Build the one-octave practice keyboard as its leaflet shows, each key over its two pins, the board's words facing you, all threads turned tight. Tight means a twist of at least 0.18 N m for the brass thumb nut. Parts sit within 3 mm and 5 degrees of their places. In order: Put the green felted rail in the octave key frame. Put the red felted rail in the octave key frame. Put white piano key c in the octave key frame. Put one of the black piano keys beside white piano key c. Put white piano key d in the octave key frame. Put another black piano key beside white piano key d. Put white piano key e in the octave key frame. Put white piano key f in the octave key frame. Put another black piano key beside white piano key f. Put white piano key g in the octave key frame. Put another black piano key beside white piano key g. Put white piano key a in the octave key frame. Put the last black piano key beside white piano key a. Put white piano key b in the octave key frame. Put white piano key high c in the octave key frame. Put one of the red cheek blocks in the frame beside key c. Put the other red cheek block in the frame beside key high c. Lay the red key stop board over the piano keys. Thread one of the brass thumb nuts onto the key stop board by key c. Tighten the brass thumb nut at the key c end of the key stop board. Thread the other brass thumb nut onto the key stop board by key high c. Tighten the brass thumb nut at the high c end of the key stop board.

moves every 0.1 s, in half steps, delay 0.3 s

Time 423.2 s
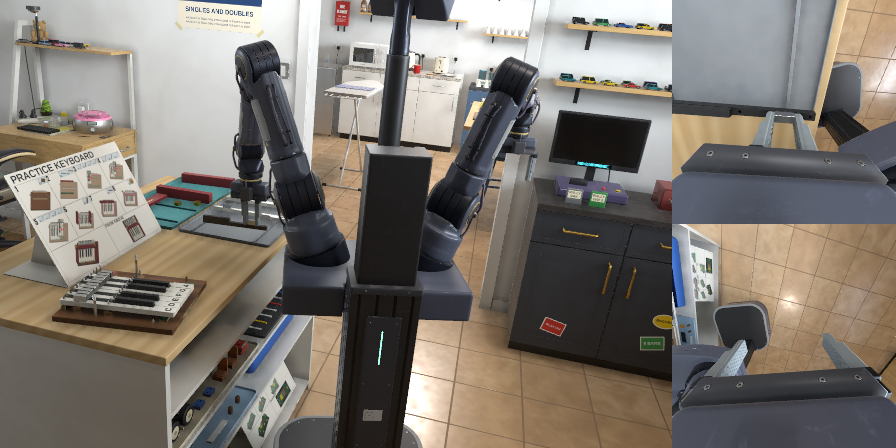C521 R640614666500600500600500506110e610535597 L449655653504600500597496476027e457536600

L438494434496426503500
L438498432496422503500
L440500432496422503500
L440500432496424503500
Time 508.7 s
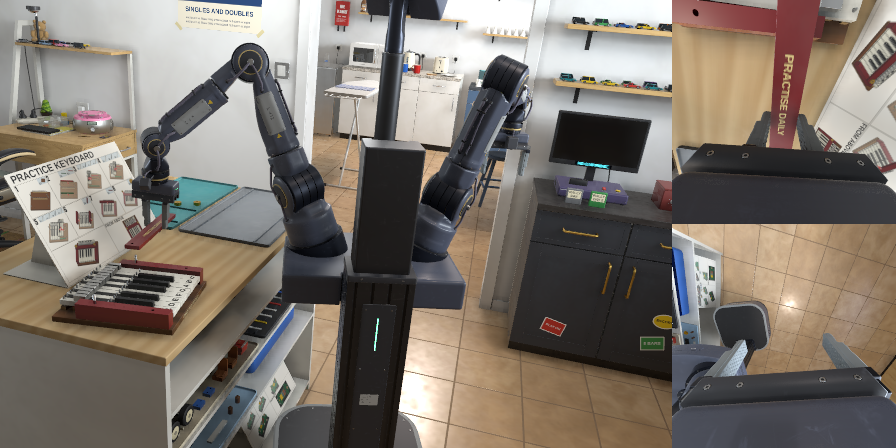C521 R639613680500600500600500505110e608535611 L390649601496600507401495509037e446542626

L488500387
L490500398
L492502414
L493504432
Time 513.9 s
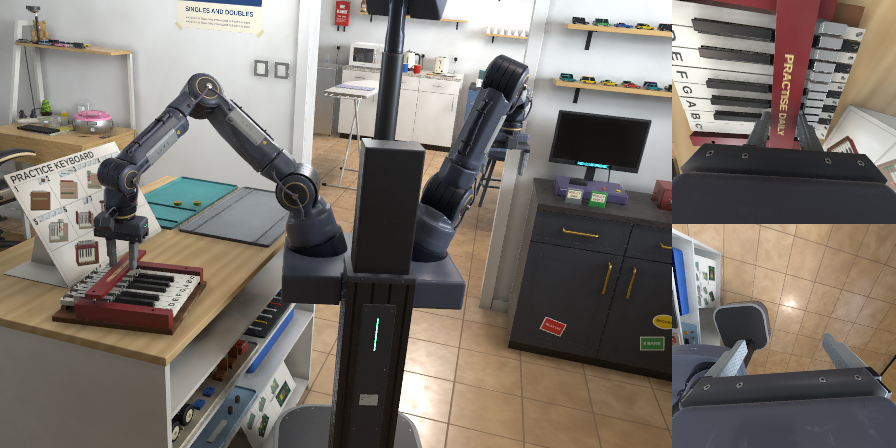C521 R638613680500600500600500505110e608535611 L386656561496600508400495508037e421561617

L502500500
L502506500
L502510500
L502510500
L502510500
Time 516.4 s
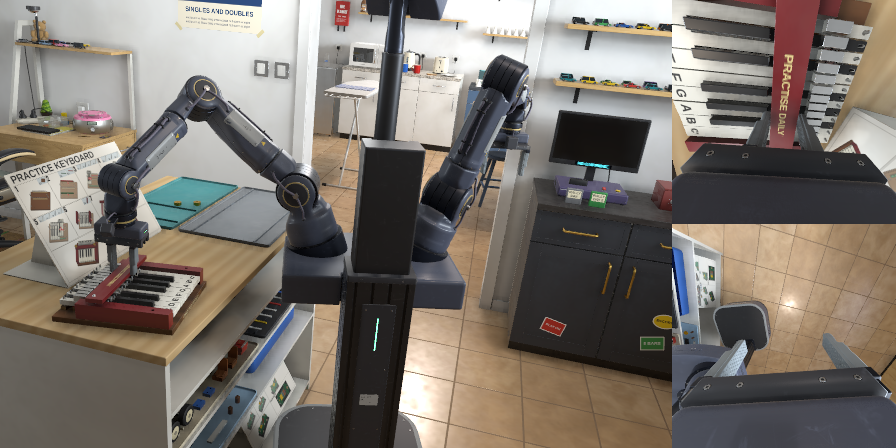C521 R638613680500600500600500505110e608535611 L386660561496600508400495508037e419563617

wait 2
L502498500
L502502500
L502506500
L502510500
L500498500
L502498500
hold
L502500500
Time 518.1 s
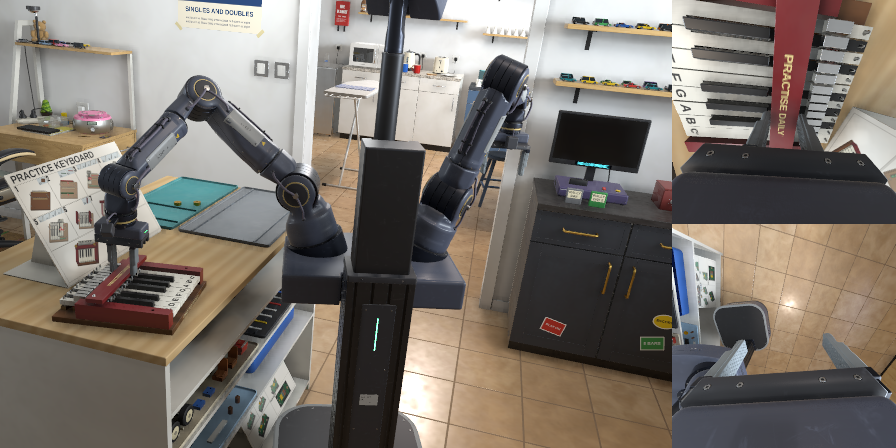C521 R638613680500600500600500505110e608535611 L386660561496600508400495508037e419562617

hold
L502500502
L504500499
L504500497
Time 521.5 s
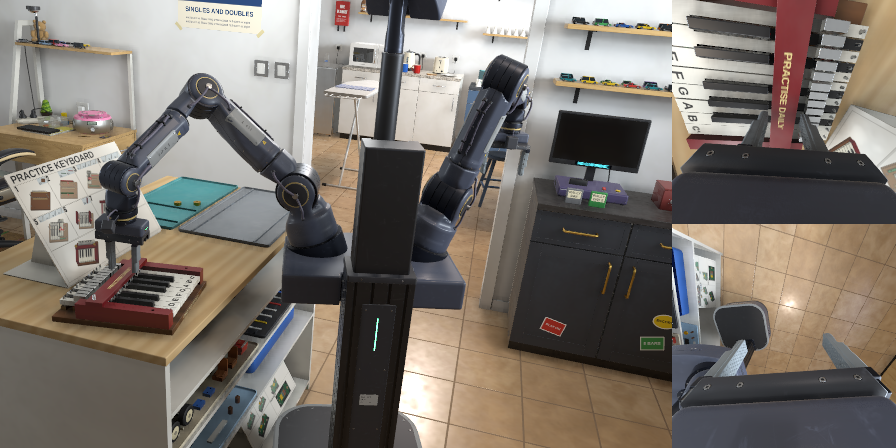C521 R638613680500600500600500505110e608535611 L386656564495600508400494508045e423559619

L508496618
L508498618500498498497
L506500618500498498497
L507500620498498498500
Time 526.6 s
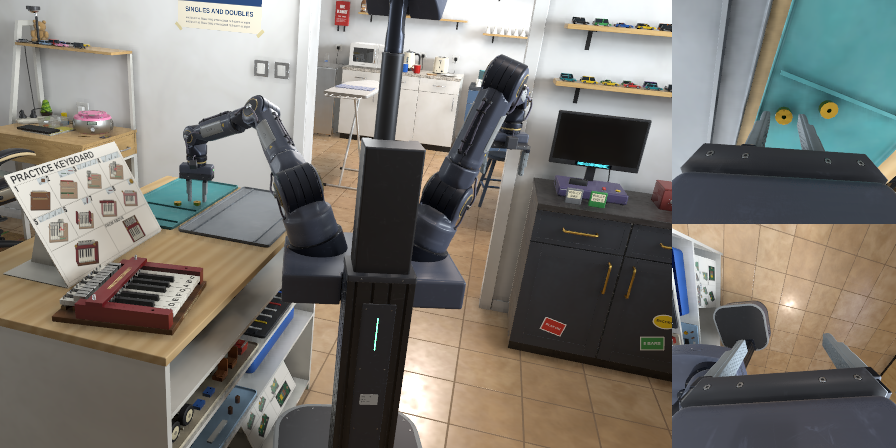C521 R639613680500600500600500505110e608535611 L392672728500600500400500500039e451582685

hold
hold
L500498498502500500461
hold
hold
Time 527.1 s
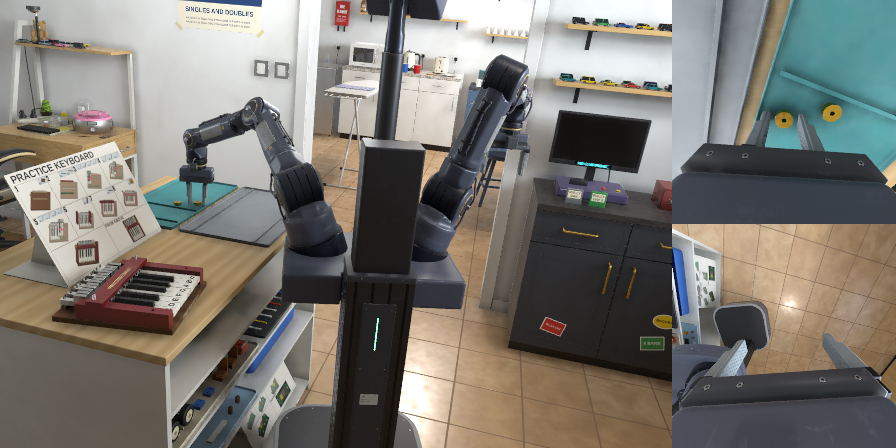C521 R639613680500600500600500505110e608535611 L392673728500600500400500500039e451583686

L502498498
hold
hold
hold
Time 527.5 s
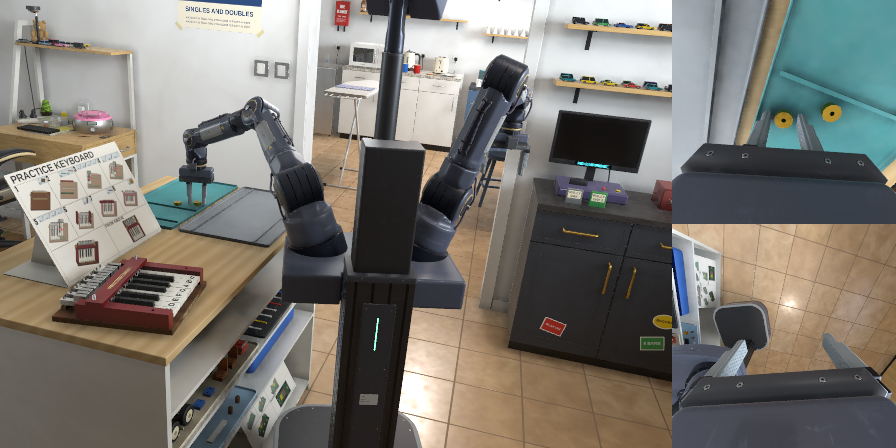C521 R639613680500600500600500505110e608535611 L392673728500600500400500500025e450583685

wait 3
L500482498
L500462498
L501436496e509474493
L500420488e512464486
L499420462500496500500e515446476
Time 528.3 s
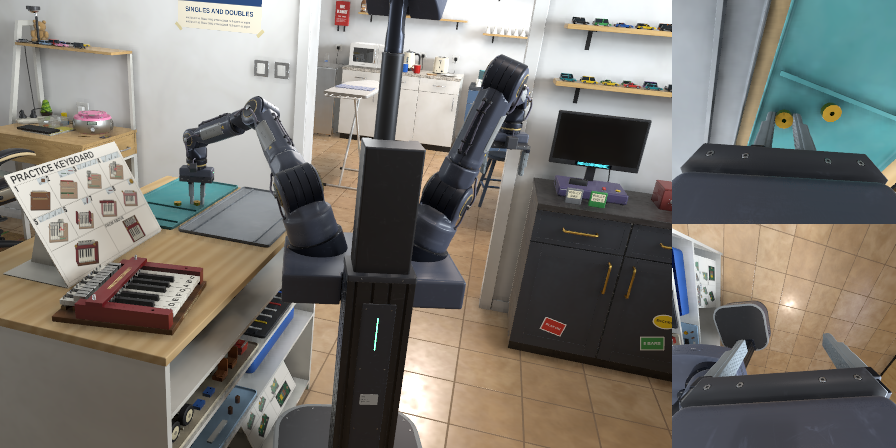C521 R638613680500600500600500505110e608535611 L392671728500600500400500500024e451581685

L496434430500494500500
L494458402500492500500
L492480386500490500500
L491492380498490498500
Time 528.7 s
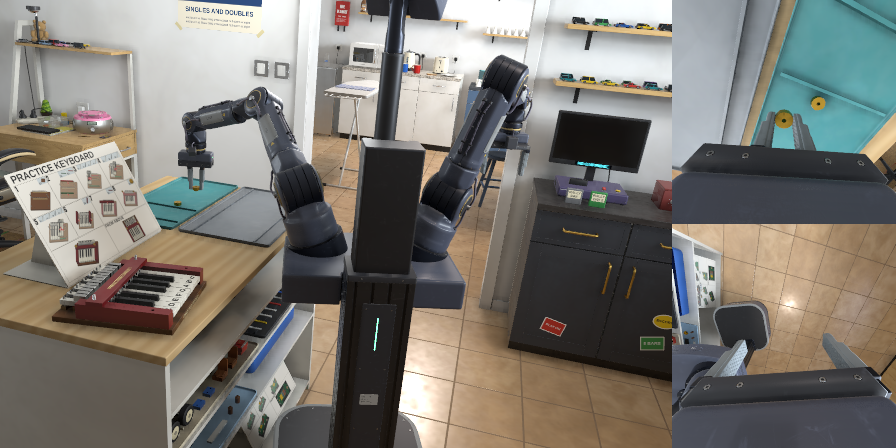C521 R639613680500600500600500505110e608535611 L392654720500600501400500498024e454569679

L493496380498490498500
L493498378500490500500
L493498376500488500500
L493498378498486500500
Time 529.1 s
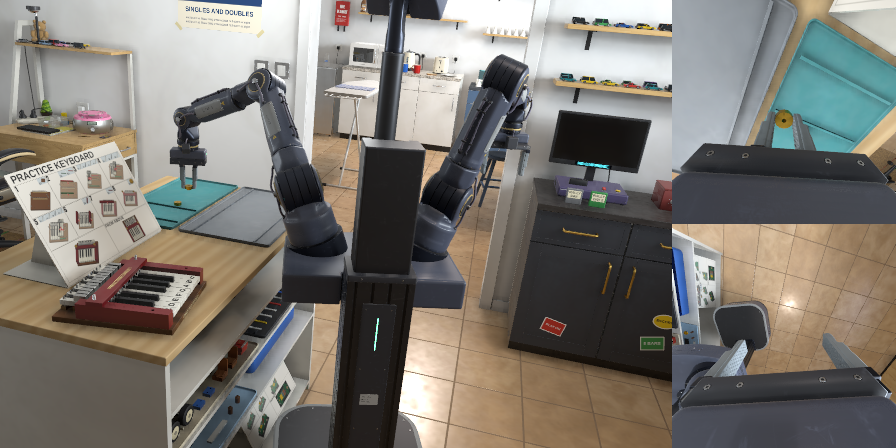C521 R639613680500600500600500505110e608535611 L390651695500600501400500490024e455557668

L491498378498486500500
L491498378500484500500
L493496378500482500500
L493496376498480500500
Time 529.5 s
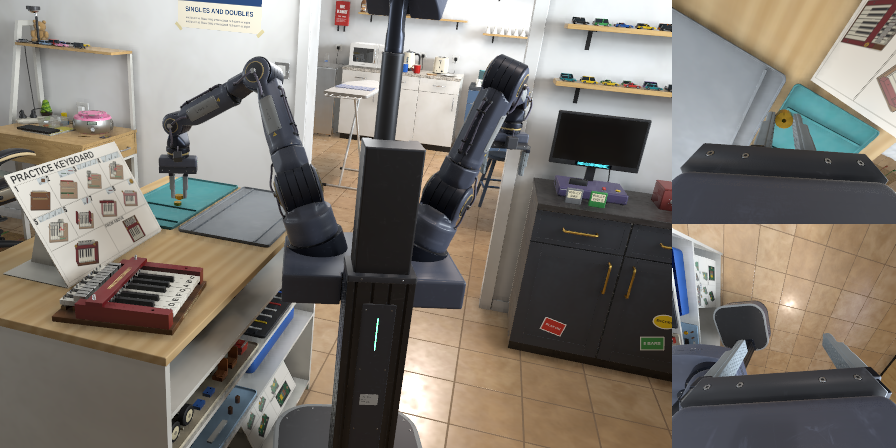C521 R639613680500600500600500505110e608535611 L389651669500600500402500481024e453549657

L493498376498478500500
L493498378500478500500
L491498380500476500500
L491498380500474500500
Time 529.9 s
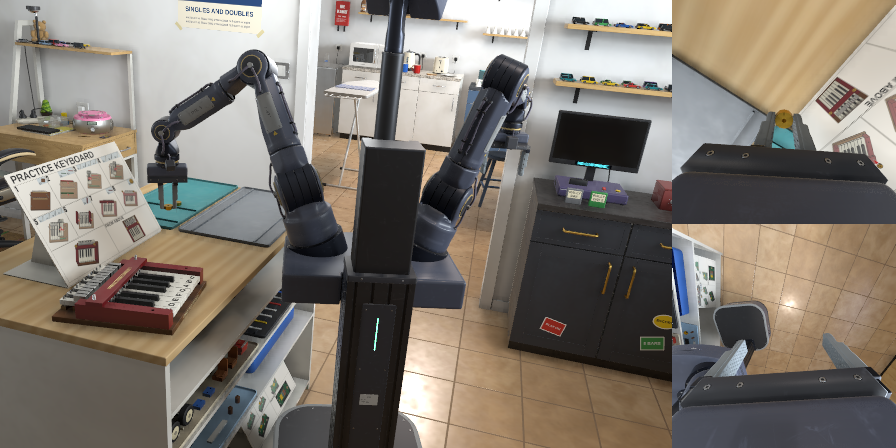C521 R639613680500600500600500505110e608535611 L387651645500600500405500469024e450545646

L493498380500474500500
L493496378498472500500
L493496378498470500500
L492498382500470500500
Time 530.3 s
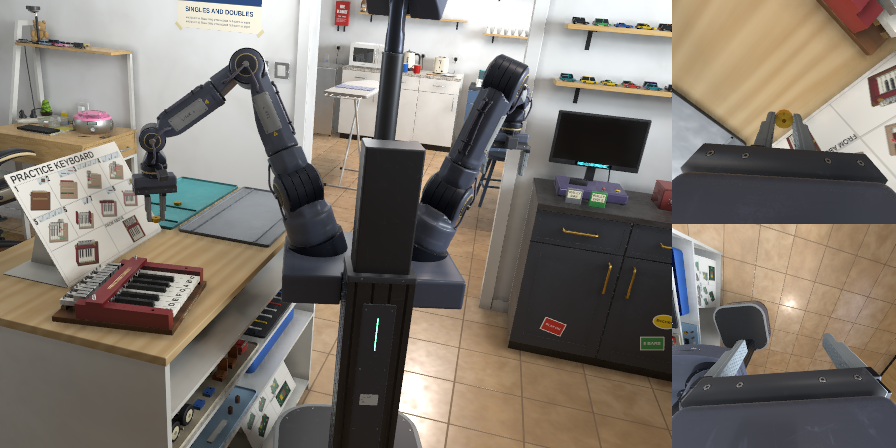C521 R639613680500600500600500505110e608535611 L386650616500600501414500450024e445545638

L491498378500468500500
L491498376498466500500
L493498376498464500500
L494498382500462500500
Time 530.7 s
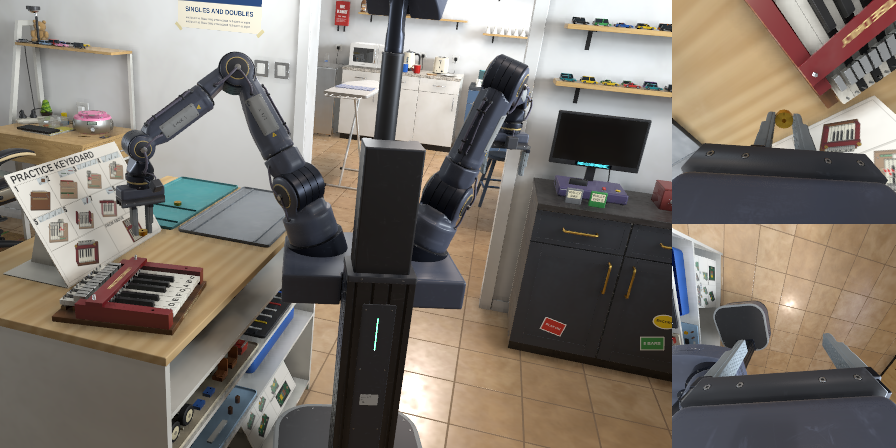C521 R639613680500600500600500505110e608535611 L385650593500600501426500433024e434551634

L493498378500460500500
L493498378500460502500
L493498380498460502500
L495496388498462500500
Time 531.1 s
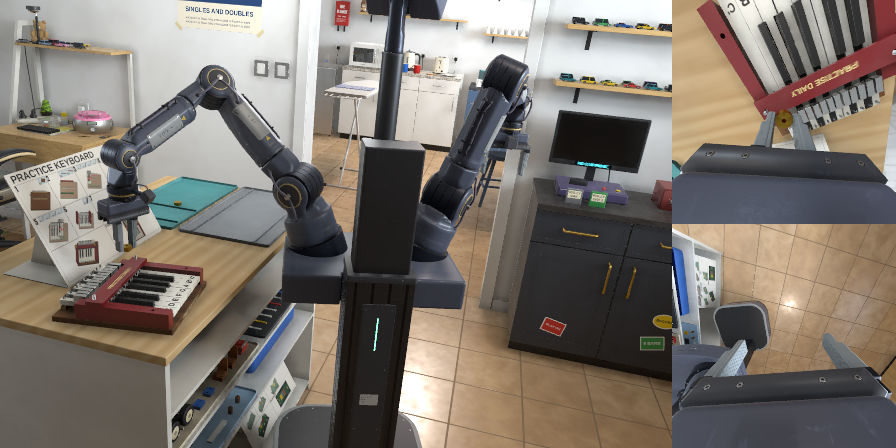C521 R638613680500600500600500505110e608535611 L383650564501600500450501413024e421561625

L496498400500466500500
L496498414500472502500
L497498434498478502500e487538449
L499498452498484500500
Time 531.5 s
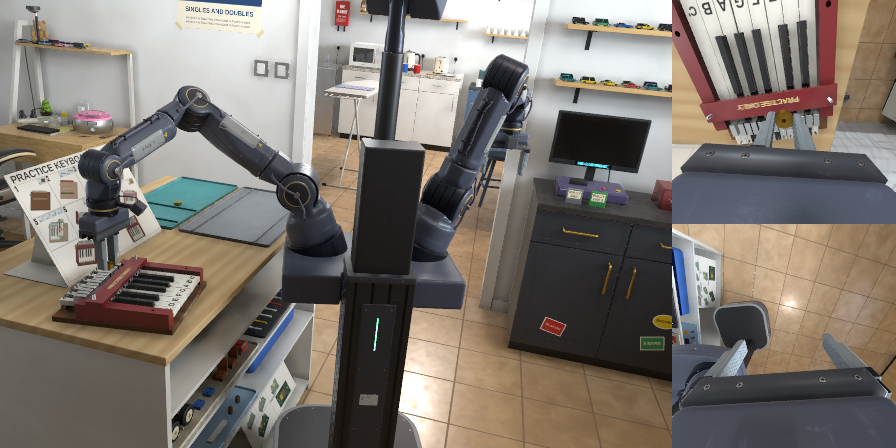C521 R638613680500600500600500505110e608535611 L382650542500600500474500404024e412573608

L500498470498490500500
L500498486500494500500
hold
L502498500
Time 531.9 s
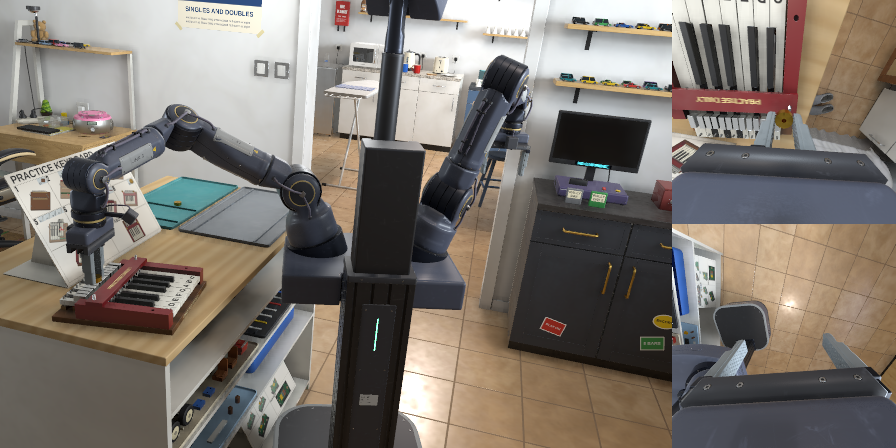C521 R638613680500600500600500505110e608535611 L381650528500600500488500401024e410580600

hold
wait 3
L501498504
hold
L502498502
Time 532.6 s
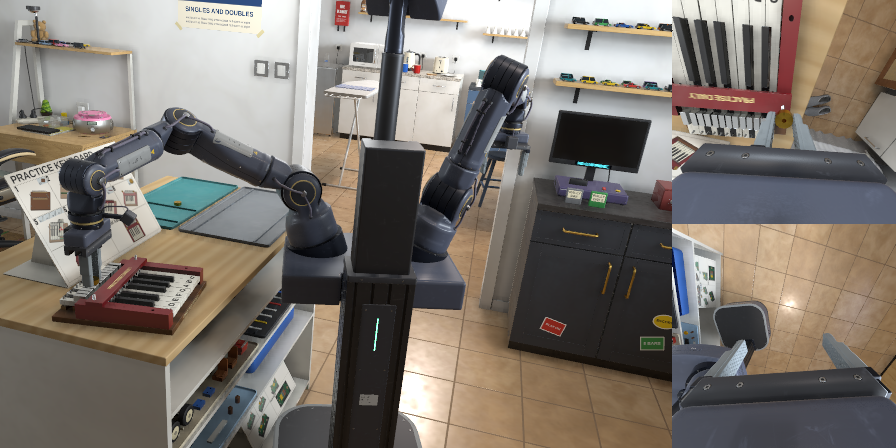C521 R638613680500600500600500505110e608535611 L381650527500600500490500400024e410580599

hold
hold
hold
hold
hold
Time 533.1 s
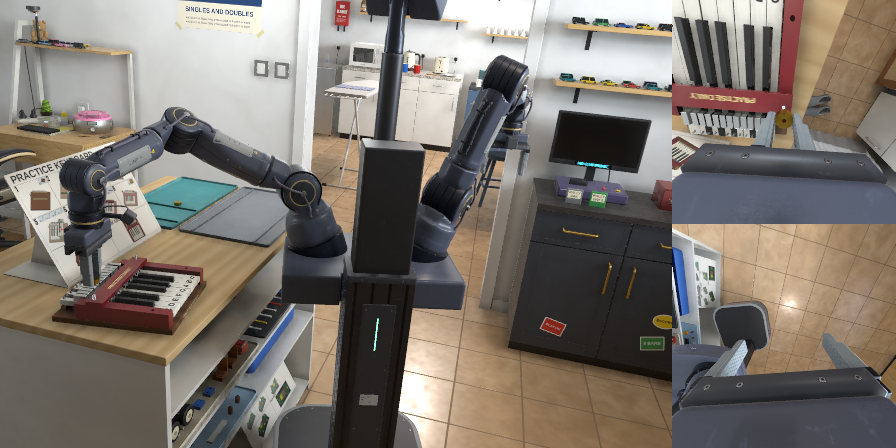C521 R638613680500600500600500505110e608535611 L381650528500600500490500400024e410580599

L502500500
L502506500
L502510500
L500510502500500498500
L500510502
L502510502
L502510500500500498500
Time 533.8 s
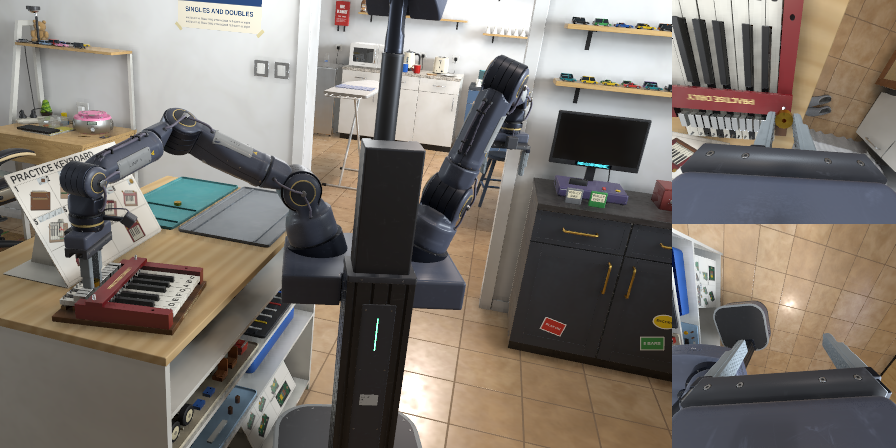C521 R638613680500600500600500505110e608535611 L381652528501600500490500400024e410581599

L502510500
L502510500
L502508502
L502508502
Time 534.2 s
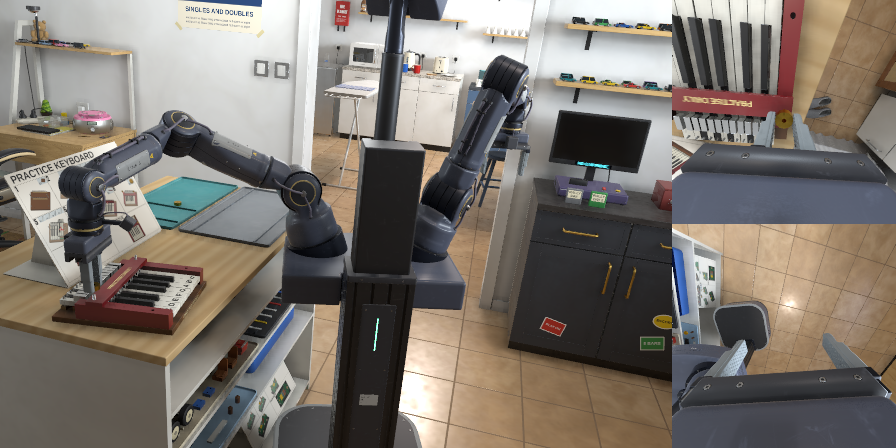C521 R638613680500600500600500505110e608535611 L381654527502600500490500400024e409582599

L500510502
L500510500
L500498500
hold
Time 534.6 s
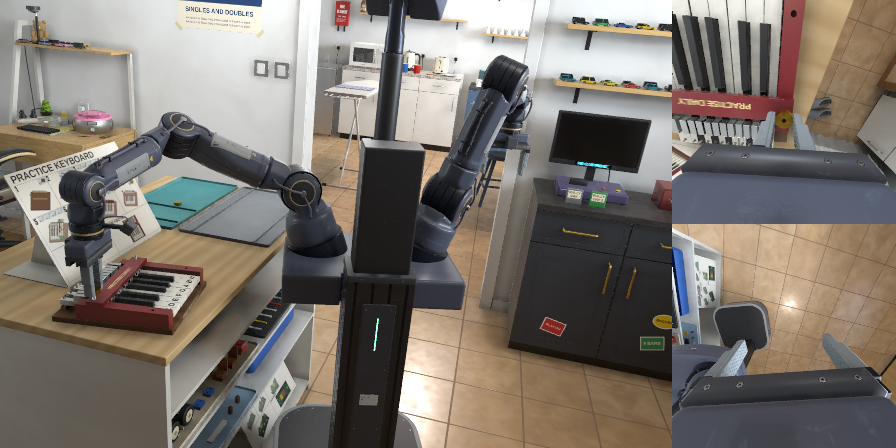C521 R638613680500600500600500505110e608535611 L381656528502600500490500400024e409583599

hold
hold
hold
hold
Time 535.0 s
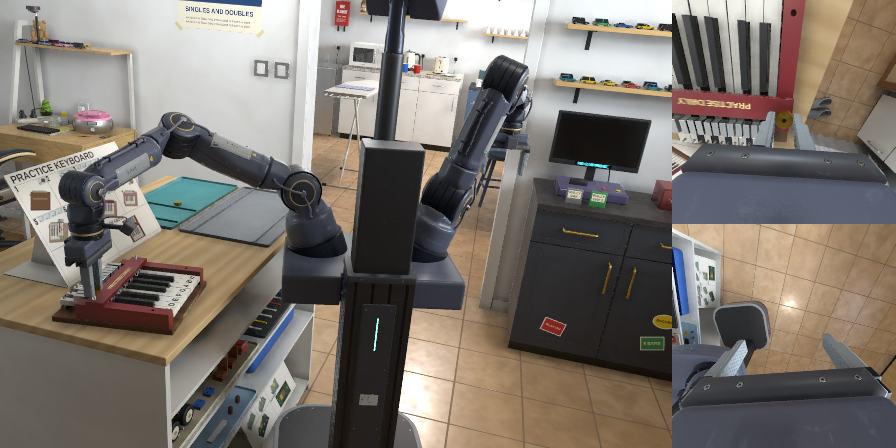C521 R638613680500600500600500505110e608535611 L381656528502600500490500400024e409583599

hold
L500500500
L500500502
hold
L502498502
L504498501
hold
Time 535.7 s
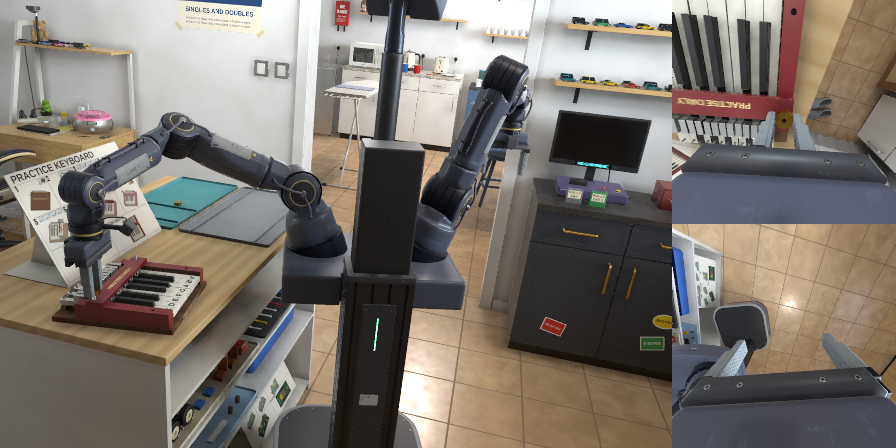C521 R638613680500600500600500505110e608535611 L381656528502600500490500400024e409583599

L504500499500500498500
hold
L502500498
hold
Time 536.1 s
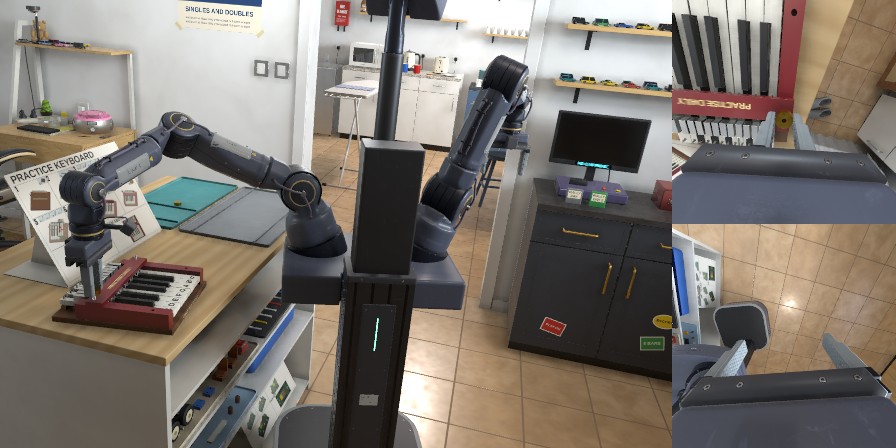C521 R638613680500600500600500505110e608535611 L381656528502600500490500400024e409583599

hold
L500500500
hold
L500500502
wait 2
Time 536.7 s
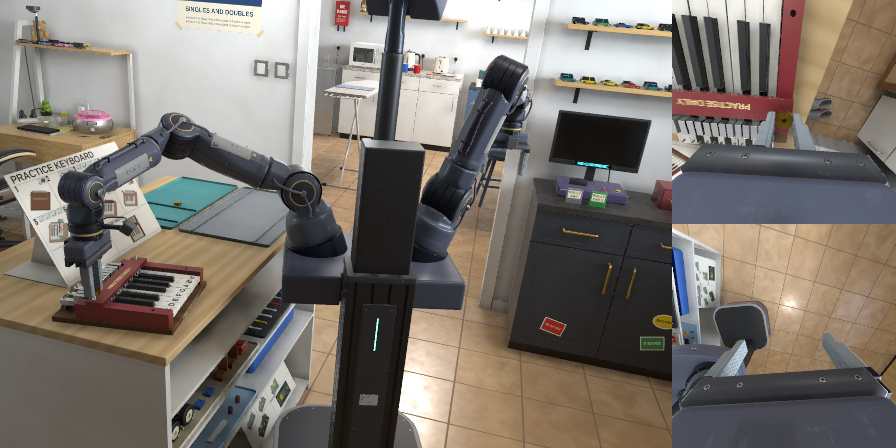C521 R638613680500600500600500505110e608535611 L381656527503600500490500400024e409583599

L502504500
L502508500
L502510500
L502508500
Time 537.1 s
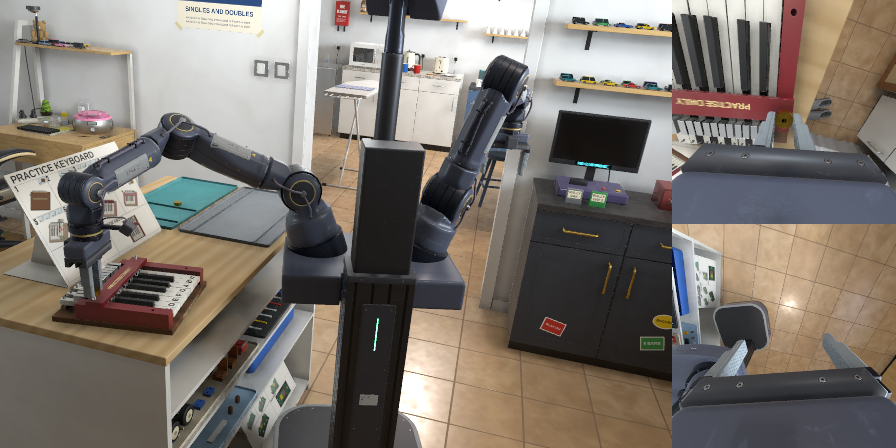C521 R638613680500600500600500505110e608535611 L381657528503600500490500400024e409583599

L502506500
hold
L500500500
hold
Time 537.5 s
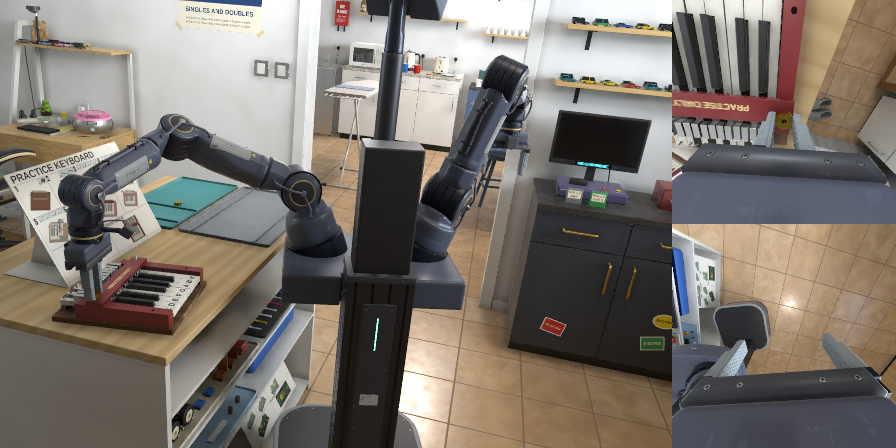C521 R638613680500600500600500505110e608535611 L381658528503600500490500400023e409584599

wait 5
L502500500500528500500
L502500500500566500500
L502500500502590500500
L502502500504594499500
L502502500504596499500
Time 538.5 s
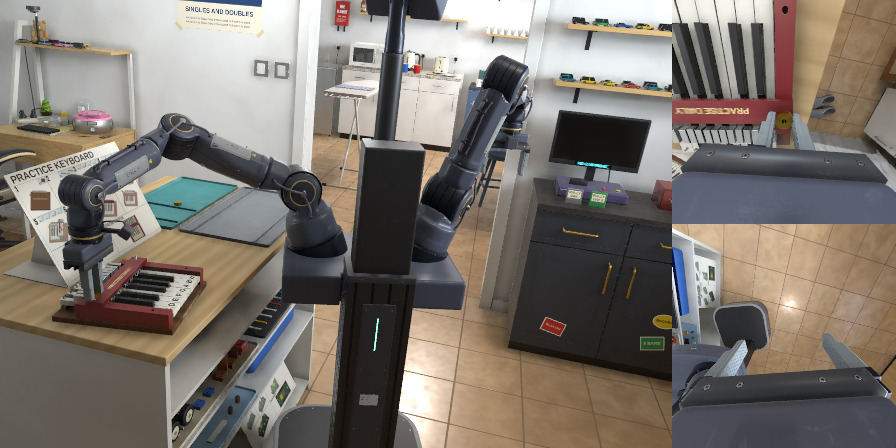C521 R638613680500600500600500505110e608535611 L381658528503600499460500408023e409583599

L502500500504594499500
L502500500504596499500
L502502500504596499500
L502502500502594500500
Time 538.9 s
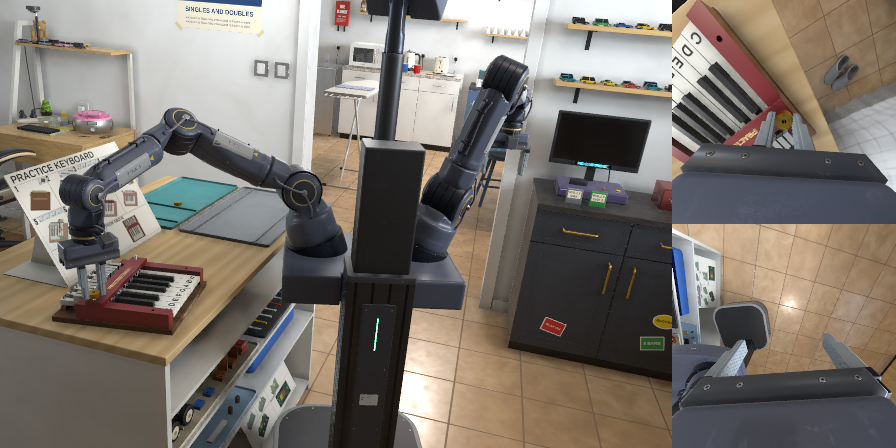C521 R639613680500600500600500505110e608535611 L381658528502600499414502449023e411579597

L500502500502596498500
L500500500502594498500
L500500500504594499500
L500500500504594499500
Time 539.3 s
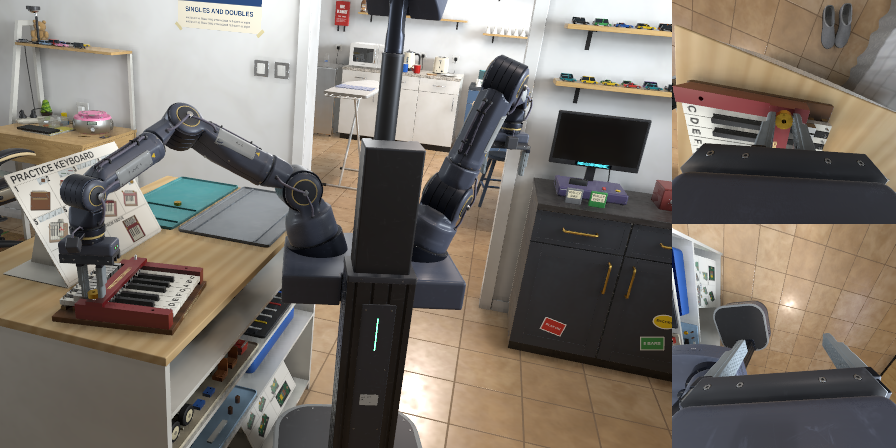C521 R639613680500600500600500505110e608535611 L381658528502600499402502519023e413576595

L500500500502594500500
L500500500502594500500
L500502500502596500500
L500502500502594500500
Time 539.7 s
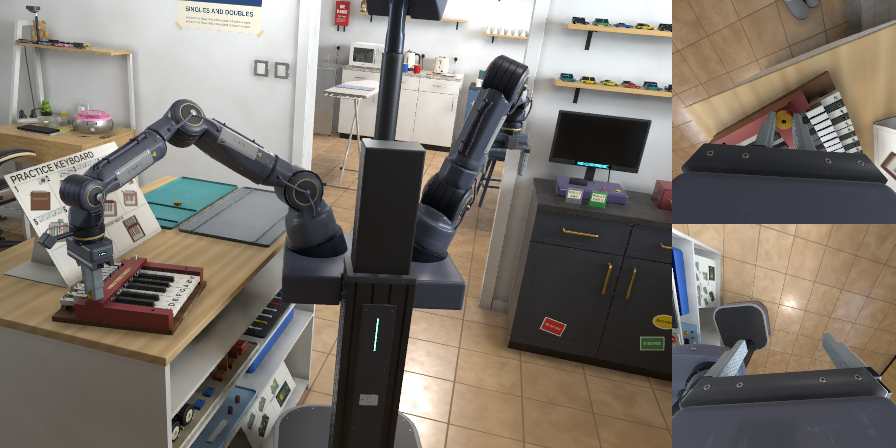C521 R639613680500600500600500505110e608535611 L381658528502600499445502583023e416573592

L500502500504594499500
L500502500504594499500
L500502500502596500500
L500500500502596500500
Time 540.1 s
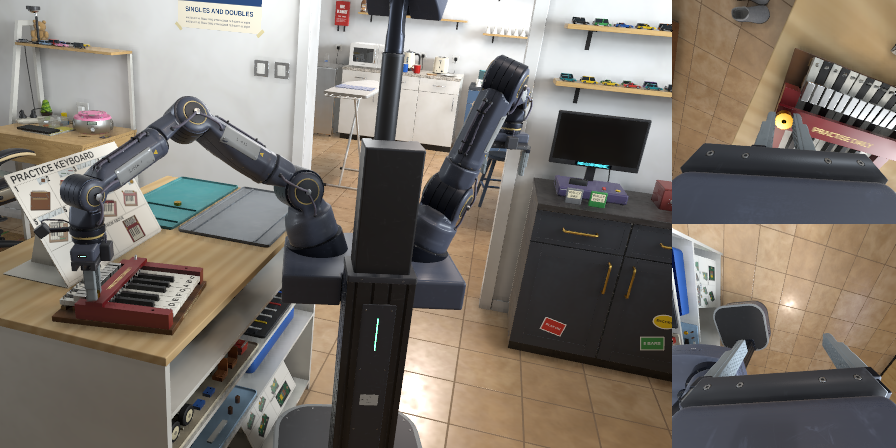C521 R639613680500600500600500505110e608535611 L381658528502600500512500599023e418571590

L500500500504596499500
L500502500504596499500
L500502500504596499500
L500500500502594500500
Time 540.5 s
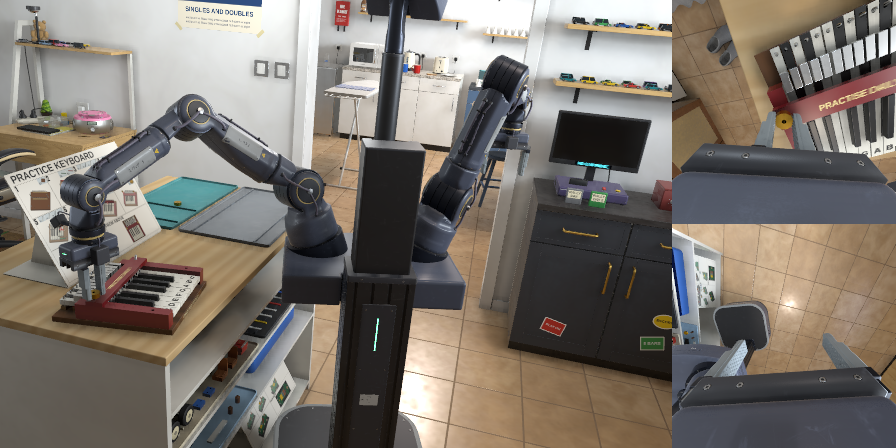C521 R639613680500600500600500505110e608535611 L381658528502600499568499574023e421569587

L500500502502576500500
L500500502502540498500
hold
hold
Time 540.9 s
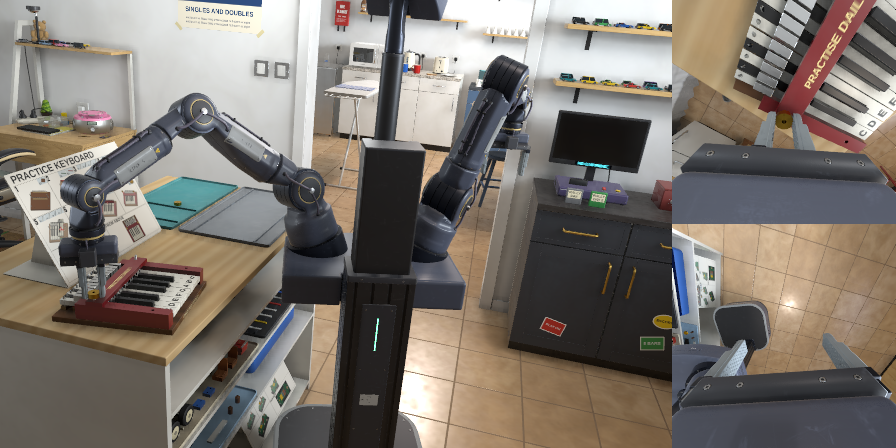C521 R639613680500600500600500505110e608535611 L381658527502600499599498513023e423567585

L500498500500500500510
L500498500500500500509
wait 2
L502500502
hold
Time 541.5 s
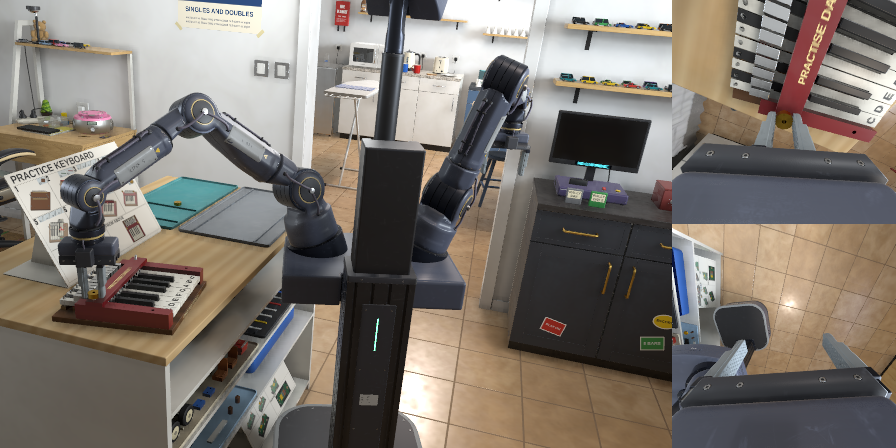C521 R638613680500600500600500505110e608535611 L381658527502600499599498511024e423567585

L502498502500496500500
L502500500500462500500e486510514
L500500500498420500500
L500500502498400500500
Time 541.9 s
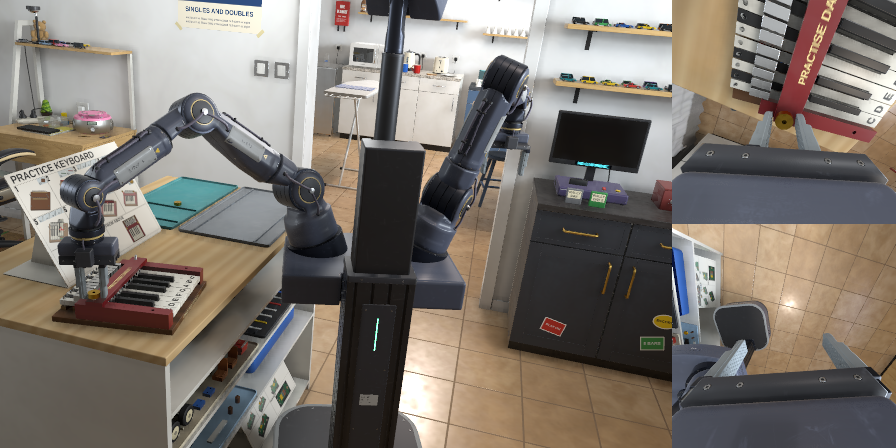C521 R638613680500600500600500505110e608535611 L381658528502600499599498513032e423567585

L502498500498396500500
L502498500498396500500
L500498502498396500500
L502500502498396500500
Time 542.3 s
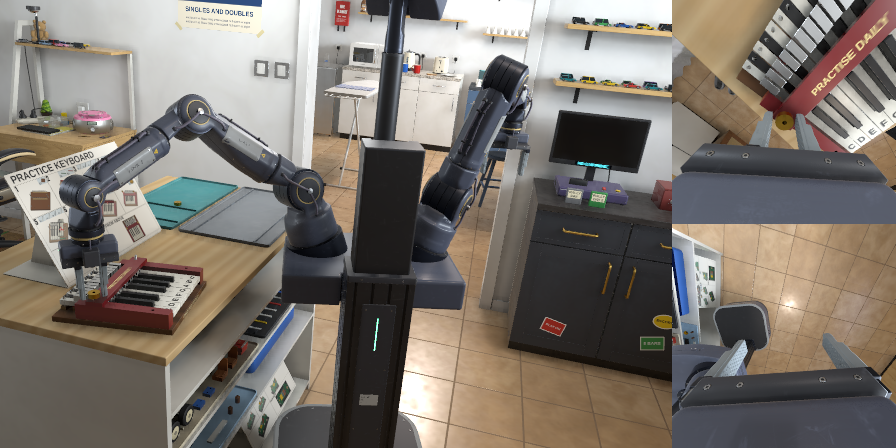C521 R638613680500600500600500505110e608535611 L381659528502600500576498565032e420570588

L502500500498394500500
L502498500496396501500
L500498500496396501500
L500498502498398500500
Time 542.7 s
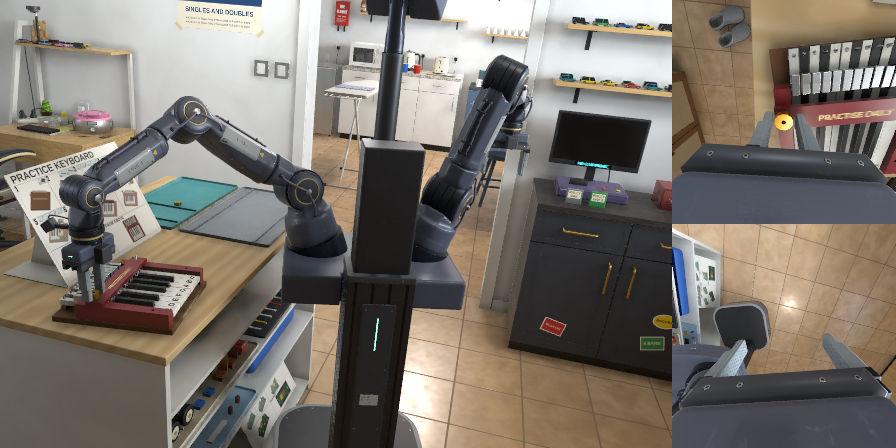C521 R638613680500600500600500505110e608535611 L381659528502600500508500600032e417572591

L502498500498396500500
L502498500498394500500e486518512
L500500502498398500500
L500500502498396500500
